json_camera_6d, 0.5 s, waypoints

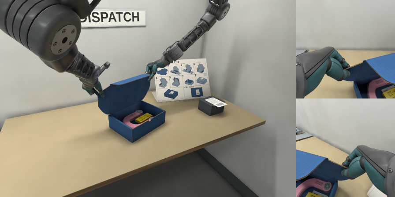R -1 -118 1080, -36 93 7, -72 -33 61, 0, tips 15 38 124, 25 49 125, 7 51 124, -10 40 61. L -228 -19 863, 32 63 71, 74 30 -60, 0, tips 16 -39 124, 26 -50 126, 8 -52 125, -10 -43 56. Base. Camera 577, 0 -90 -43
{"right": {"position": [-0.001, -0.118, 1.080], "rotation": [-0.589, -0.169, -0.790, -0.722, -0.331, 0.608], "gripper": 0.000, "thumb": [0.015, 0.038, 0.124], "index": [0.025, 0.049, 0.125], "middle": [0.007, 0.051, 0.124], "ring": [-0.010, 0.040, 0.061]}, "left": {"position": [-0.228, -0.019, 0.863], "rotation": [0.594, -0.714, 0.371, 0.739, 0.301, -0.603], "gripper": 0.000, "thumb": [0.016, -0.039, 0.124], "index": [0.026, -0.050, 0.126], "middle": [0.008, -0.052, 0.125], "ring": [-0.010, -0.043, 0.056]}, "base": [0.000, 0.000, 0.000]}

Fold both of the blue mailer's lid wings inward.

{"right": {"position": [-0.001, -0.119, 1.079], "rotation": [-0.642, -0.195, -0.742, -0.661, -0.349, 0.664], "gripper": 0.000, "thumb": [0.020, 0.074, 0.105], "index": [0.018, 0.031, 0.117], "middle": [0.004, 0.035, 0.115], "ring": [-0.010, 0.041, 0.057]}, "left": {"position": [-0.227, -0.019, 0.865], "rotation": [0.552, -0.733, 0.397, 0.785, 0.297, -0.544], "gripper": 0.000, "thumb": [0.022, -0.074, 0.104], "index": [0.019, -0.035, 0.119], "middle": [0.005, -0.038, 0.117], "ring": [-0.010, -0.043, 0.056]}, "base": [0.000, 0.000, 0.000]}
